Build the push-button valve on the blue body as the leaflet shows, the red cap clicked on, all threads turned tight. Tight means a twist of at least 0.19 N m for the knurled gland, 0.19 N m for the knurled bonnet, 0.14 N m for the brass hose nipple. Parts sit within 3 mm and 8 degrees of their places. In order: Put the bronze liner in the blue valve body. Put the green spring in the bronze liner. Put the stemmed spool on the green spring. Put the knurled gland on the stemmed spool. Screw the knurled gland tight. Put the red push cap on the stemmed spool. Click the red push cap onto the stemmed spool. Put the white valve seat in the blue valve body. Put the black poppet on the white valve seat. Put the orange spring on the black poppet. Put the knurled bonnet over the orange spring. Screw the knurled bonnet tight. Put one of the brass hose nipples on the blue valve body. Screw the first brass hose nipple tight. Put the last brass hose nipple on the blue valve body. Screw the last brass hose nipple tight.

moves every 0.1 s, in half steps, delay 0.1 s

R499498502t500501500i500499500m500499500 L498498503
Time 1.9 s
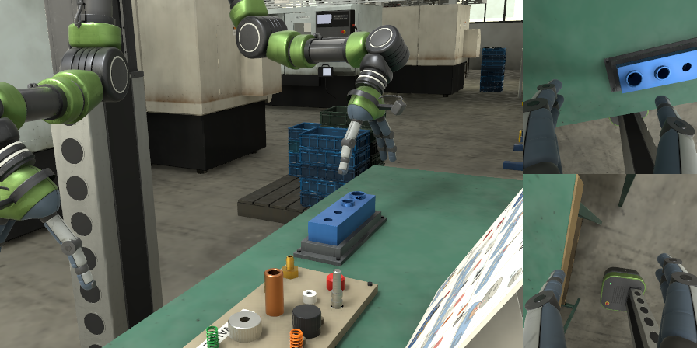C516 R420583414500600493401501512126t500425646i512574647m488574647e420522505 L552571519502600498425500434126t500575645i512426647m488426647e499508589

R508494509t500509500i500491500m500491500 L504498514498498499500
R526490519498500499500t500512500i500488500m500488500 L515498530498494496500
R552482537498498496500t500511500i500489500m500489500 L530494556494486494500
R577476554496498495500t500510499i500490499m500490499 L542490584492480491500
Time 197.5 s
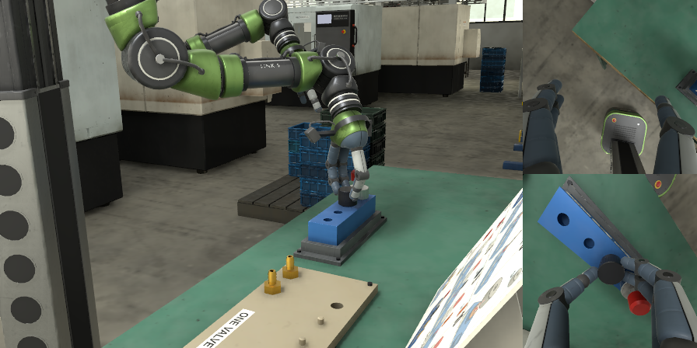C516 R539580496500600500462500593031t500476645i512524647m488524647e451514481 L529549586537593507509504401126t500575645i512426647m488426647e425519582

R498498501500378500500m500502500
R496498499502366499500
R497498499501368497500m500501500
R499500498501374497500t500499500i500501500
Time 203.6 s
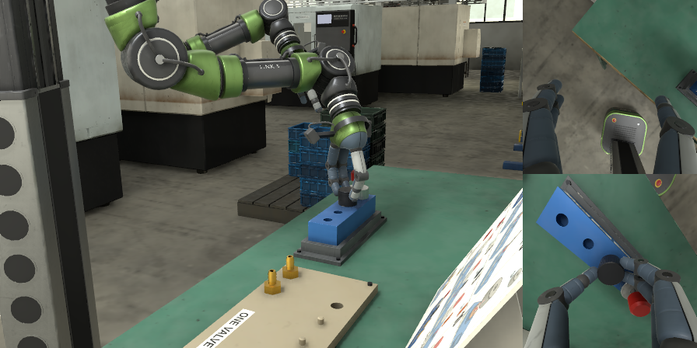C516 R539580496501600500467500594028t500477645i512522646m488523646e452514482 L529549586537593507509504401126t500575645i512426647m488426647e425519582

Rt500512496i500491497m500489497
R499498498500494500500t500505499i500496499m500495499
R499498498500488500500t500499500i500501500m500500499
R499498498500456500500t500498500i500501500m500502500
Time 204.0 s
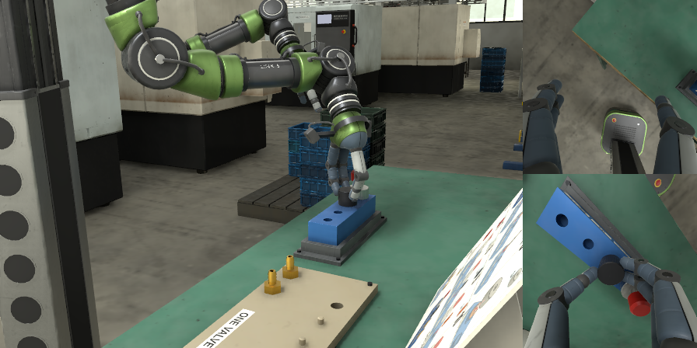C516 R539580496500600500466500594030t500476645i512523646m488523647e452514482 L529549586537593507509504401126t500575645i512426647m488426647e425519582

R497498499500414500500t500497500i500502500m500503500
R497500499500380500500
R497498499500366500500i500501500
R500498500501368497500i500502500
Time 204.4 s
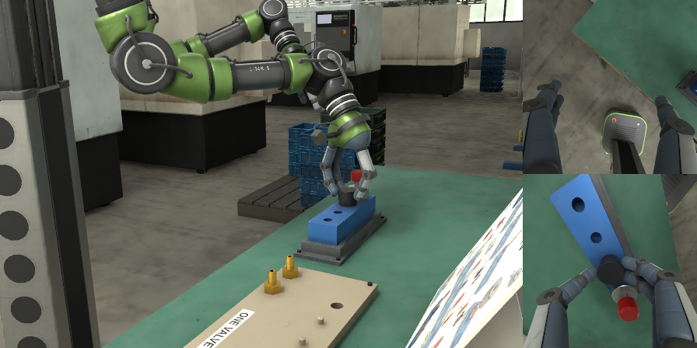C516 R539580496499600500424499565035t500473645i512525646m488526647e443517478 L529549586537593507509504401126t500575645i512426647m488426647e425519582

R500498500501374497500m500501500
R501498502501398497500
R502498499499436498500
R499498498499472498500
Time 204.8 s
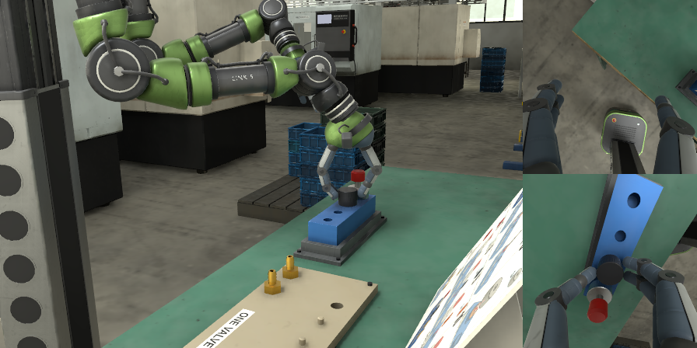C516 R539580496500600500400500499037t500473645i512527647m488527647e438518474 L529549586537593507509504401126t500575645i512426647m488426647e425519582

Rt500499500
hold
hold
R498498501500502500500m500499500
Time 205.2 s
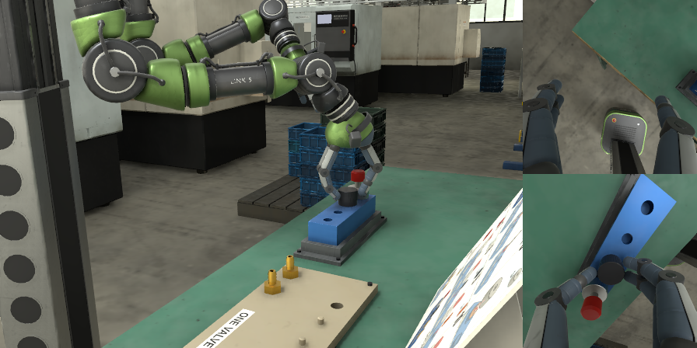C516 R539580496500600500400500492037t500472645i512527647m488527647e437518474 L529549586537593507509504401126t500575645i512426647m488426647e425519582

R498500501500504500500t500507499i500494499m500494499
R498500501500508500500t500502500i500497500m500497500
R497500499500518500500i500499500m500499500
R497498499500550500500t500510497i500492498m500491498
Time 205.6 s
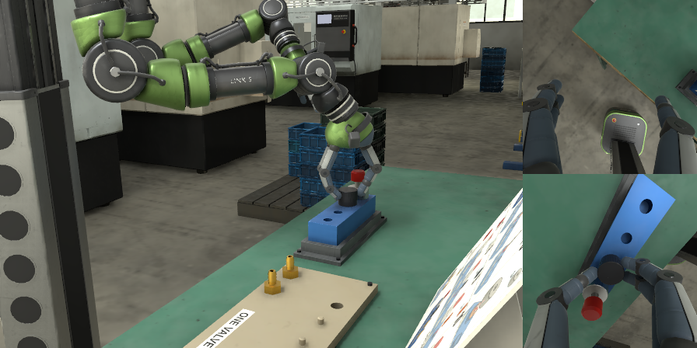C516 R539580496500600500400500497033t500474645i512524646m488525647e438518474 L529549586537593507509504401126t500575645i512426647m488426647e425519582

R497498499500584500500t500521492i500484495m500483494
R497498499500612500500t500526489i500480493m500479493
R497498499500628500500t500523490i500483494m500482493
R497498499499634498500t500522491m500482494
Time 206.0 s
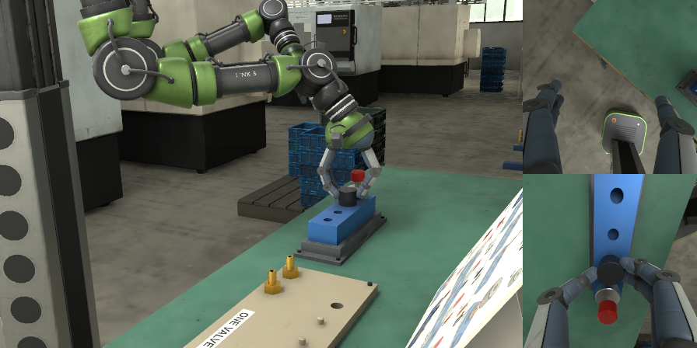C516 R539580496499600501415499553028t500477644i512521646m488522646e442517477 L529549586537593507509504401126t500575645i512426647m488426647e425519582

R497498499499636498500t500521492i500485495m500483494
R497496499497604499500t500520493m500483495
R497496499498560501500m500484495
Rt500519493
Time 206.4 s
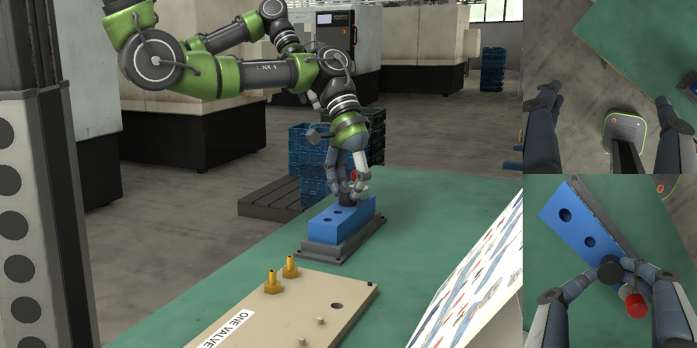C516 R539580496500600500465500594028t500477644i512522646m488522646e452514482 L529549586537593507509504401126t500575645i512426647m488426647e425519582

Ri500486496
Rt500518494m500485495
Ri500487496
Rt500517495
R497498499499498498500t500511497i500491498m500490498
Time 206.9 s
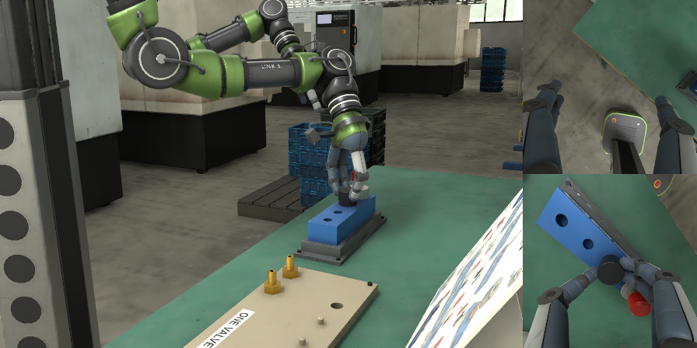C516 R539580496500600500467500594028t500477644i512522646m488522646e452514482 L529549586537593507509504401126t500575645i512426647m488426647e425519582

R497498499499492498500t500503499i500498499m500498499
R499498498500474500500t500499500i500501500m500501500
R499498498500436500500t500498500i500502500m500502500
R499498498500398500500m500502500
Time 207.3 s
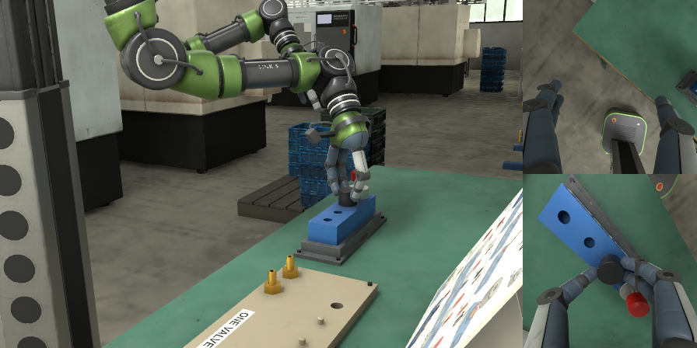C516 R539580496500600500453500588032t500475645i512524646m488524646e450515481 L529549586537593507509504401126t500575645i512426647m488426647e425519582

R498500501500372500500
R498498501502366499500
R498498501501370497500
R500498500501380497500t500500499
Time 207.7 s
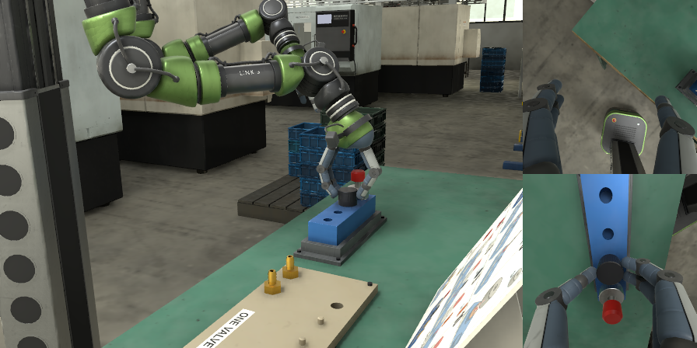C516 R539580496499600500405499530034t500474645i512524646m488525646e440518476 L529549586537593507509504401126t500575645i512426647m488426647e425519582

R500498500501416496500
hold
R497498499499486498500t500501500
hold
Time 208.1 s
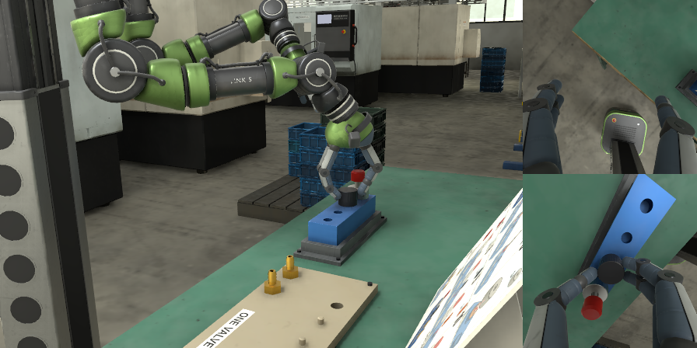C516 R539580496501600500400501493034t500474644i512525646m488525646e437518474 L529549586537593507509504401126t500575645i512426647m488426647e425519582

hold
R499500498t500500501i500498500m500498500
R499500498500502500500t500503500i500496499m500496499
R499500498500508500500t500515496i500487497m500487497
R497498499500518500500t500519493i500484495m500484495
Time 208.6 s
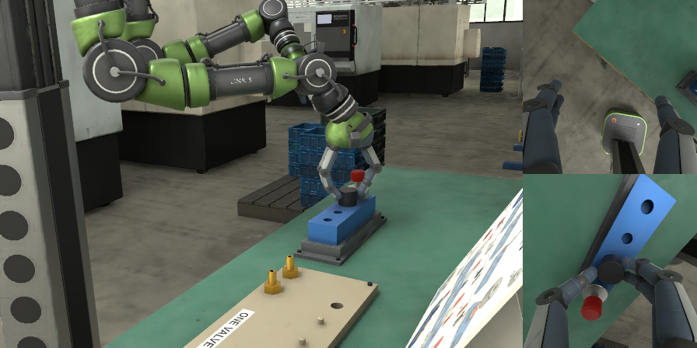C516 R539580496500600500400500493032t500475644i512524646m488524646e437518474 L529549586537593507509504401126t500575645i512426647m488426647e425519582

R497498499500550500500t500517494
R497498499500584500500t500515495i500486496m500486496
R497498499500614500500t500514496i500488497m500488497
R497498499500628500500t500513496i500489497
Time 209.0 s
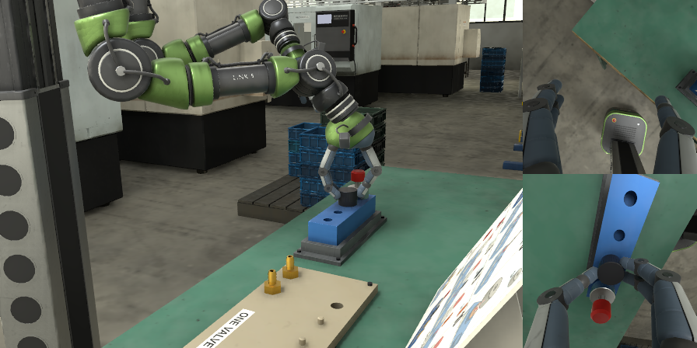C516 R539580496500600500406500535028t500477644i512522646m488522646e440518476 L529549586537593507509504401126t500575645i512426647m488426647e425519582

R497498497500636500500m500489497
R497498497499636498500t500512496i500490497m500490497
R497498499497604499500t500511497i500491497
R499498498497558499500t500510497m500491497
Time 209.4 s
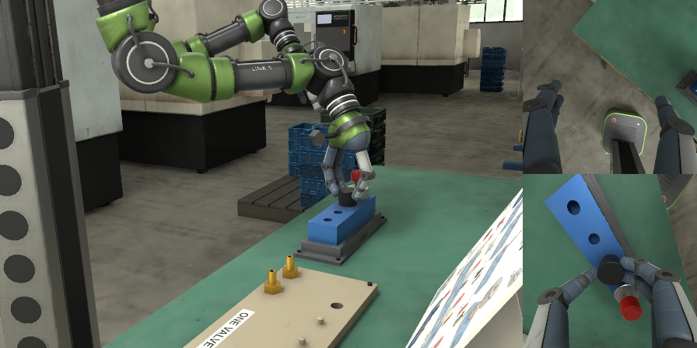C516 R539580496500600501452499588029t500477644i512522646m488523646e448515480 L529549586537593507509504401126t500575645i512426647m488426647e425519582

Rm500490497
R499498496500504500500t500511497
hold
Rt500510498i500491498m500491498
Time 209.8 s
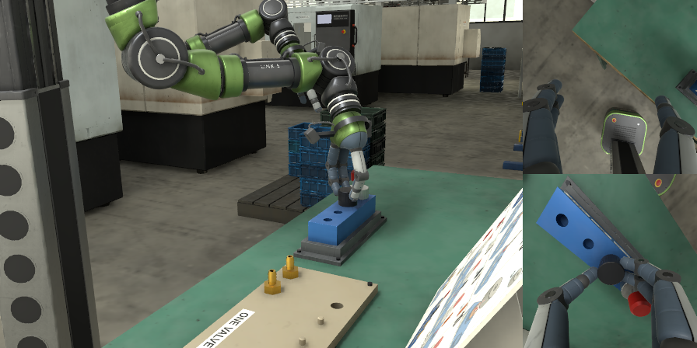C516 R539580496501600500467500594029t500477644i512522646m488523646e452514482 L529549586537593507509504401126t500575645i512426647m488426647e425519582

R499498498500496500500t500504499i500496499m500496499
R499498498500488500500t500499500i500501500m500500499
R499500498502454499500t500498500i500501500m500501500
R500500500502412499500t500497500i500502500m500502500
R497500499500380500500
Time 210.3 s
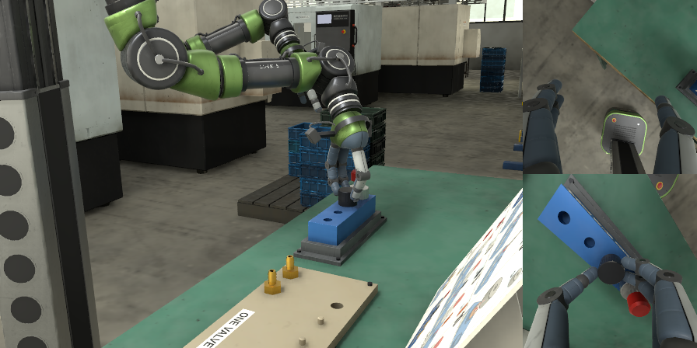C516 R539580496500600500453500588033t500475645i512525647m488525646e449515480 L529549586537593507509504401126t500575645i512426647m488426647e425519582

R498498501500366500500
R498498501499368498500t500501500
R500498500501372497500t500501500i500501500m500501500
R500498500501396497500t500501500
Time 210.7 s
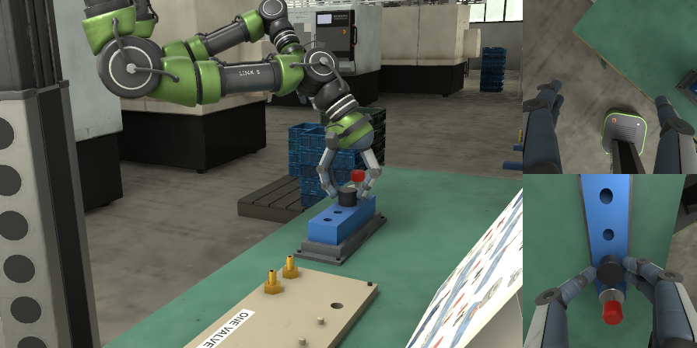C516 R539580496499600500408499539035t500473645i512525646m488526646e441517477 L529549586537593507509504401126t500575645i512426647m488426647e425519582

R502498499501436497500
hold
Rt500499500
Ri500501500m500501500
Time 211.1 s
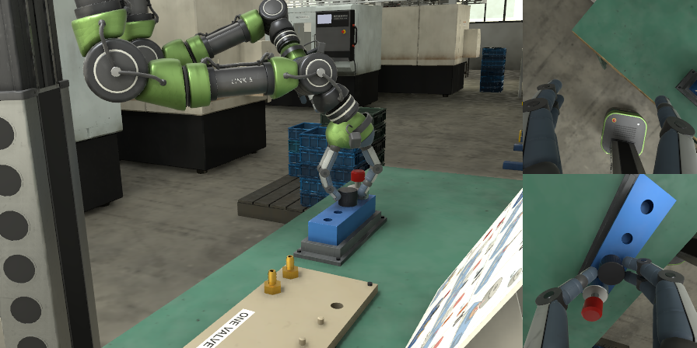C516 R539580496500600500400500493035t500474645i512526647m488526646e438518474 L529549586537593507509504401126t500575645i512426647m488426647e425519582

Rt500498500
Rt500501500i500499500m500499500
R497498499t500510498i500491498m500491498
R498498501500504500500t500501500i500499500m500499500
R498498501500510500500t500510497i500491498m500491498
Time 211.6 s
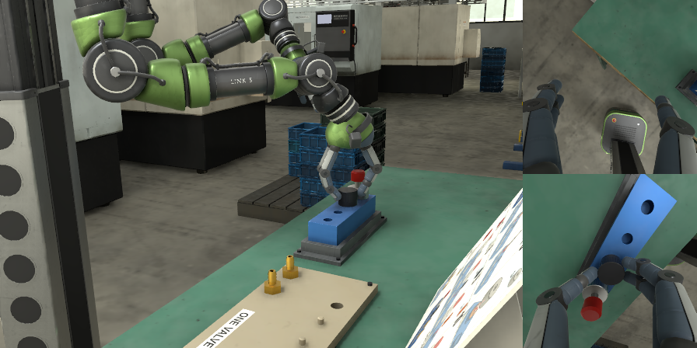C516 R539580496500600500400500493031t500476644i512524646m488524646e438518474 L529549586537593507509504401126t500575645i512426647m488426647e425519582

R497498499500530500500t500518493i500485495m500485495
R496498499500564500500t500522491i500482494m500482494
R496498499500596500500t500521492
R496498499500620500500t500520493i500485496m500484496
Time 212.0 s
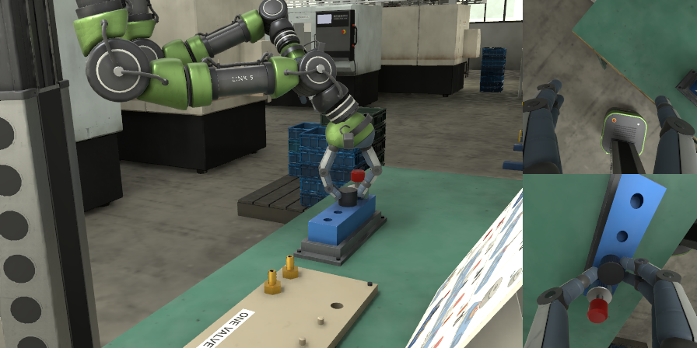C516 R539580496500600500403499525028t500477644i512522646m488522646e439518476 L529549586537593507509504401126t500575645i512426647m488426647e425519582

R497498499499632498500t500519494i500486496m500486496
R497496499497638499500t500518494i500487496
R497496499497628499500t500517494m500487496
R497496499498588501500t500515495i500489496m500488496
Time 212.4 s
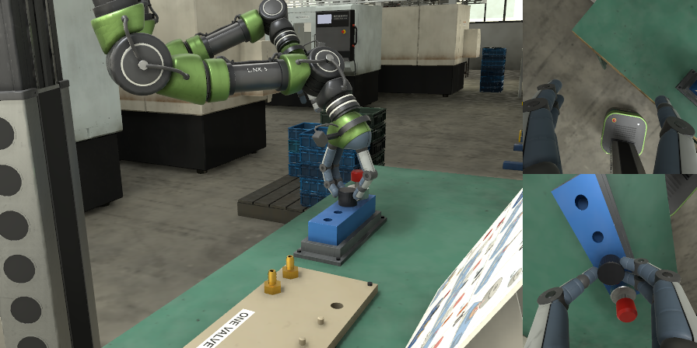C516 R539580496501600501450500587028t500477644i512522646m488523646e449515481 L529549586537593507509504401126t500575645i512426647m488426647e425519582

Rt500513496i500490497m500489497
Rt500512496m500490497
R497498499500502500500i500491497
Rm500490497
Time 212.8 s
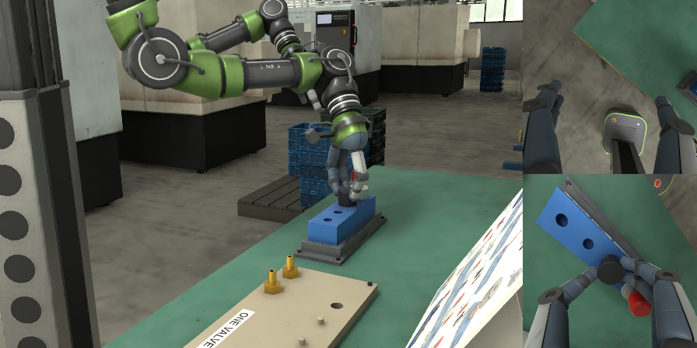C516 R539580496500600500467500594029t500477644i512522646m488523646e452514482 L529549586537593507509504401126t500575645i512426647m488426647e425519582

Rt500511497
R497498499500498500500t500508498i500493498m500493498
R497498499500492500500t500502500i500498500m500498500
R499498498500478500500t500499500i500501500m500501500
R499498498500440500500t500498500i500502500m500502500
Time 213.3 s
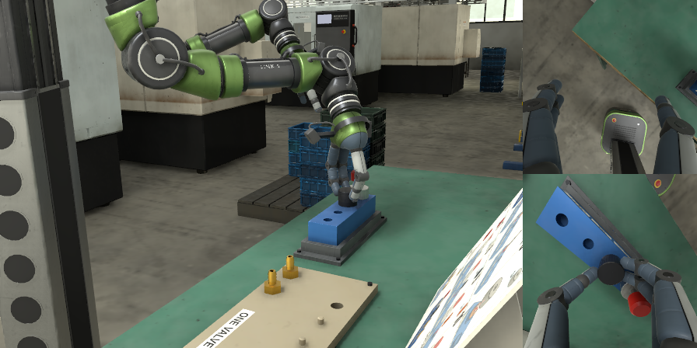C516 R539580496500600500466500594030t500476644i512523646m488523646e452514482 L529549586537593507509504401126t500575645i512426647m488426647e425519582

R498498501500400500500i500502500m500502500
R498500501500374500500
R498498501499366498500
R498498501501370497500
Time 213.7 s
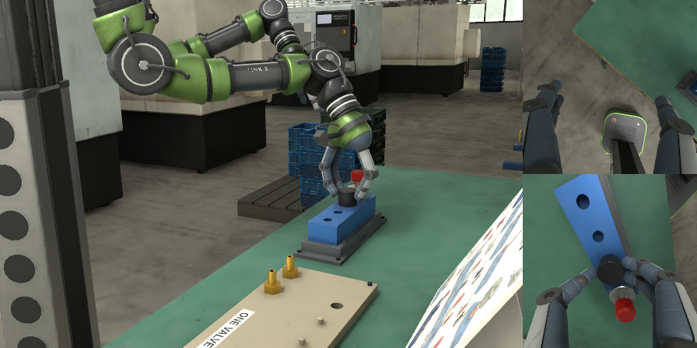C516 R539580496499600500425499566034t500474645i512525646m488525646e445516478 L529549586537593507509504401126t500575645i512426647m488426647e425519582

R499498498501378497500
R500498500501412497500t500500499
R502498499499452496500
hold
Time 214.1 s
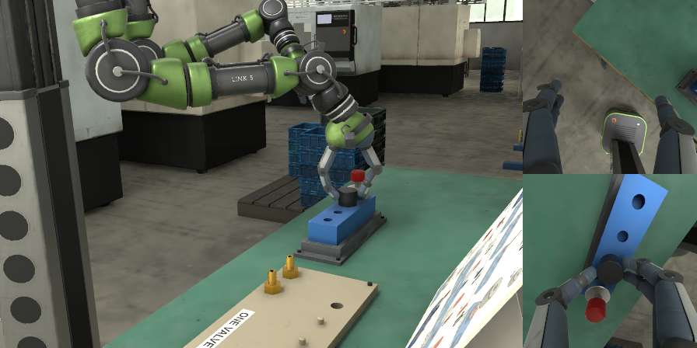C516 R539580496500600500400500496034t500474644i512525646m488525646e438518474 L529549586537593507509504401126t500575645i512426647m488426647e425519582

Ri500501500m500501500
Rt500500501
Rt500499502i500498500m500498500
Rt500502502i500495500m500495500
R496500499501502502500t500503501
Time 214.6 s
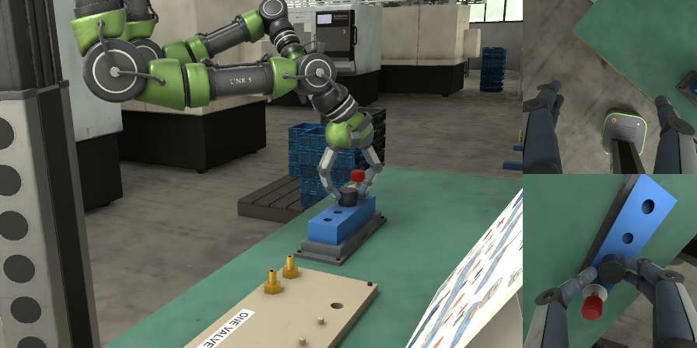C516 R539580496501600500400501493035t500473645i512525647m488525647e437518474 L529549586537593507509504401126t500575645i512426647m488426647e425519582

R496500499501504502500t500505500i500501500m500501500
R497498499500508500500t500505498i500496499m500496499
R497500499500530500500t500517494i500487496m500487496
R497500499500560500500t500526488i500478492m500478492
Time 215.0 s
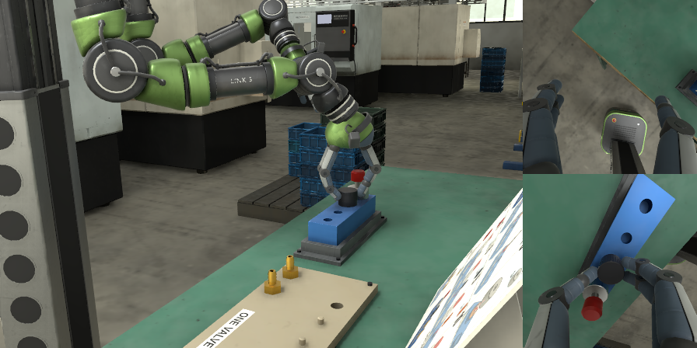C516 R539580496500600500400500499030t500476645i512523646m488523646e438518474 L529549586537593507509504401126t500575645i512426647m488426647e425519582

R497498497500584500500t500527487i500478491m500478491
R497498497500594500500t500527488i500478492m500477492
R497498497499580498500t500527488
R497496499499560498500i500478492m500477492
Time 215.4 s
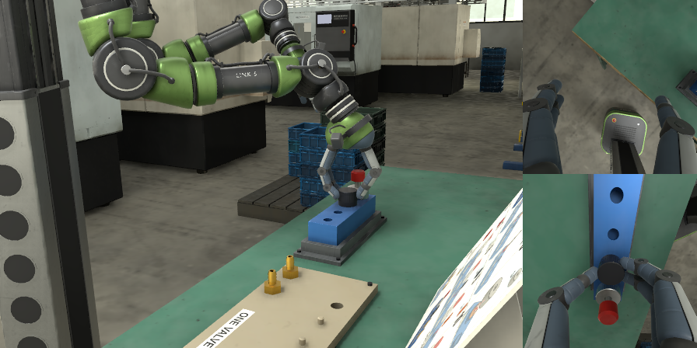C516 R539580496500600500412500548027t500477644i512522646m488522646e442517477 L529549586537593507509504401126t500575645i512426647m488426647e425519582

R497496499499542498500
R497496499500536500500
R497498499500534500500
R497498499500534500500
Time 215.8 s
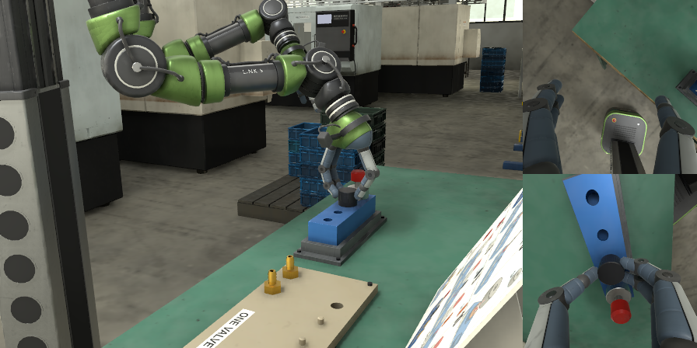C516 R539580496500600501427500568027t500477644i512522646m488522646e445516478 L529549586537593507509504401126t500575645i512426647m488426647e425519582

R497496499500534500500
R497496499498534501500
R497498499498534501500
R497498497500532500500
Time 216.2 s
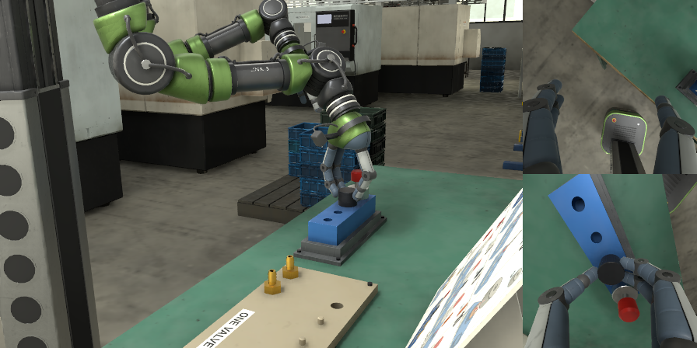C516 R539580496500600500442500582027t500477644i512522646m488522646e448516480 L529549586537593507509504401126t500575645i512426647m488426647e425519582

R497496497500524500500t500526489i500479493m500478492
hold
hold
hold
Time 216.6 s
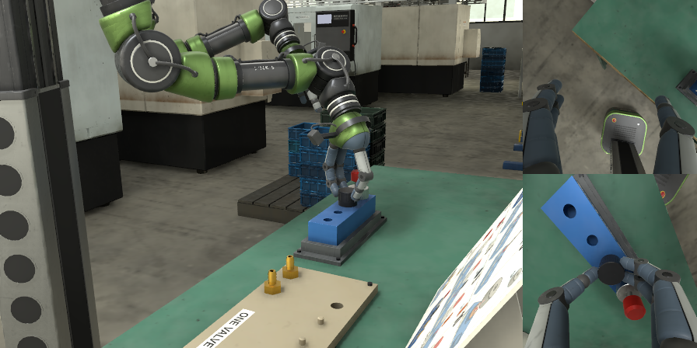C516 R539580496500600500451500587028t500478644i512522646m488522646e449515481 L529549586537593507509504401126t500575645i512426647m488426647e425519582

R497498499499498498500t500516494i500487496m500486496
R497498499499488498500t500503499i500498499m500497499
R497498499500458500500t500499500i500501500m500501500
R497498499500424500500t500498500i500502500m500502500
R497498499500400500500t500498500i500502500m500503500
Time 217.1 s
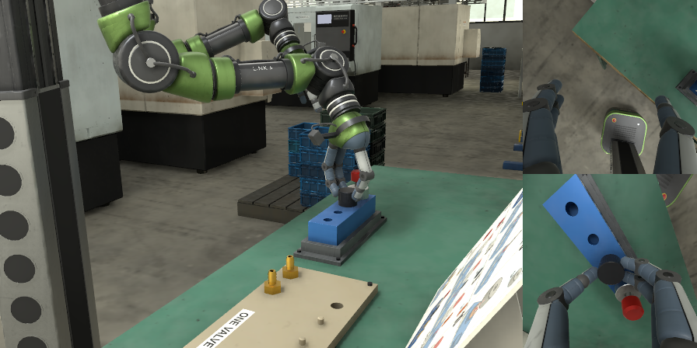C516 R539580496500600500439500579031t500476645i512524646m488524646e446516479 L529549586537593507509504401126t500575645i512426647m488426647e425519582

R498498501499392498500
R500498500499390498500t500499500
R500498500501396497500
R500498500501428497500
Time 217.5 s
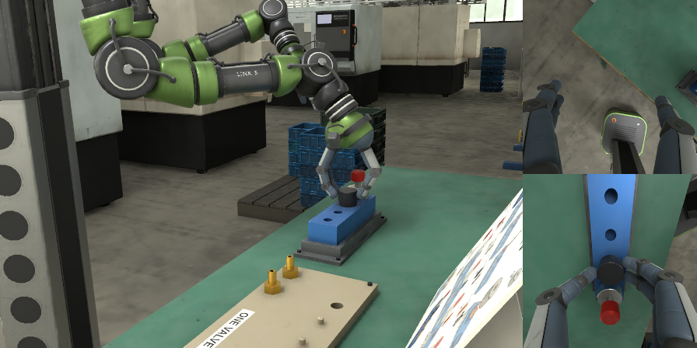C516 R539580496499600500404499526035t500473645i512525646m488526646e439518475 L529549586537593507509504401126t500575645i512426647m488426647e425519582

R500498500501464497500
Ri500501500
Rt500499500m500501500
Ri500502500
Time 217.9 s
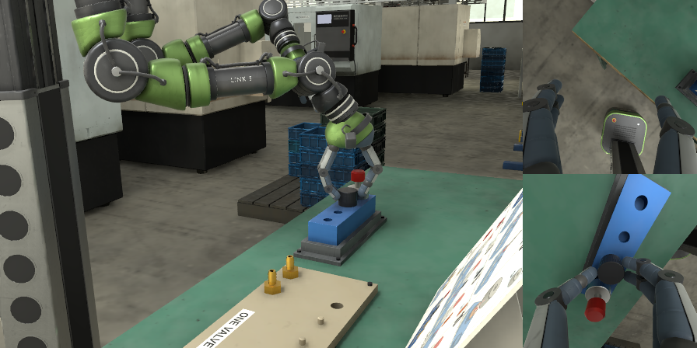C516 R539580496501600500400500503036t500473645i512526646m488527647e438518475 L529549586537593507509504401126t500575645i512426647m488426647e425519582

Rt500503501i500496500m500496500
Rm500495500
hold
R497500499500504500500t500504499i500497499m500497499
R497500499500508500500t500516494i500489496m500488496
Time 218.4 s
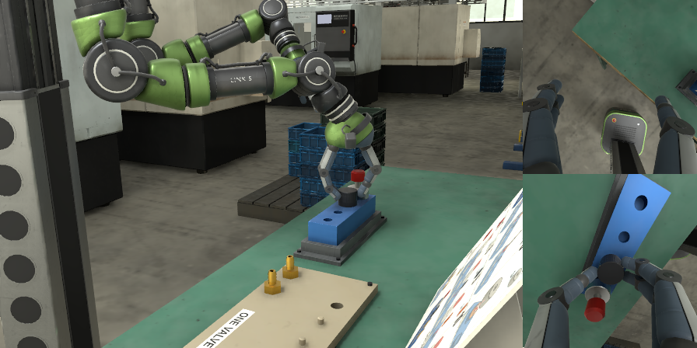C516 R539580496500600501400500503032t500475646i512524647m488524647e438518475 L529549586537593507509504401126t500575645i512426647m488426647e425519582

R497500499500518500500t500526488i500481493m500480493
R497498499500526500500t500527487i500479492m500479492
R497498499500534500500t500528487i500478492m500477491
R497496499500536500500
